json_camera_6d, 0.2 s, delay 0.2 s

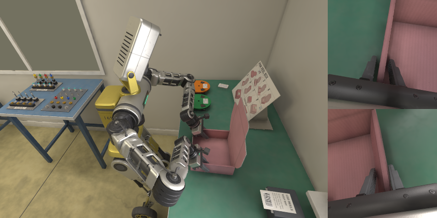R 219 295 898, 64 64 43, -16 65 -74, 29. L 262 158 1075, 65 59 49, -18 74 -65, 28. Base. Camera 858, -8 -76 -64
{"right": {"position": [0.219, 0.295, 0.898], "rotation": [0.754, -0.406, -0.517, -0.159, 0.650, -0.743], "gripper": 0.029}, "left": {"position": [0.262, 0.158, 1.075], "rotation": [0.738, -0.333, -0.586, -0.181, 0.739, -0.648], "gripper": 0.028}, "base": [0.000, 0.000, 0.000]}

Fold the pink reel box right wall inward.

{"right": {"position": [0.223, 0.304, 0.893], "rotation": [0.758, -0.460, -0.462, -0.174, 0.540, -0.823], "gripper": 0.011}, "left": {"position": [0.268, 0.167, 1.083], "rotation": [0.726, -0.352, -0.590, -0.162, 0.747, -0.645], "gripper": 0.028}, "base": [0.000, 0.000, 0.000]}
